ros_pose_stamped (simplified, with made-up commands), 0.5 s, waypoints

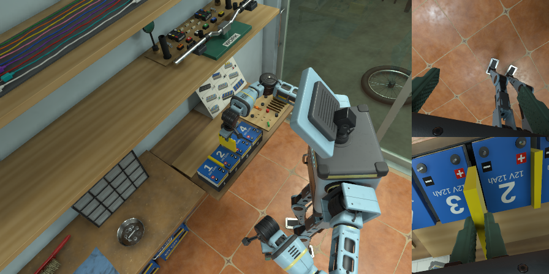R 503 -196 215, 14 -9 -99, 56 83 0, 12. L 312 381 229, 0 0 -100, 15 -99 0, 104. Base. Camera 357 728 1474, 17 -59 -79, -98 -10 -14
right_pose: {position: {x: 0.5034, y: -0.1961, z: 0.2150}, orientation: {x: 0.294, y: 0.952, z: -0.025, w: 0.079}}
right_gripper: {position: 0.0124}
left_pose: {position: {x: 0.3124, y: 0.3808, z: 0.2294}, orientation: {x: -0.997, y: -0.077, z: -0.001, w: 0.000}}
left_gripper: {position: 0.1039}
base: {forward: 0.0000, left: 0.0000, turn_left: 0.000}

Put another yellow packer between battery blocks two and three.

right_pose: {position: {x: 0.5036, y: -0.1976, z: 0.1759}, orientation: {x: 0.290, y: 0.953, z: -0.024, w: 0.086}}
right_gripper: {position: 0.0004}
left_pose: {position: {x: 0.3125, y: 0.3808, z: 0.2293}, orientation: {x: -0.997, y: -0.077, z: -0.001, w: 0.000}}
base: {forward: 0.0001, left: 0.0000, turn_left: 0.000}
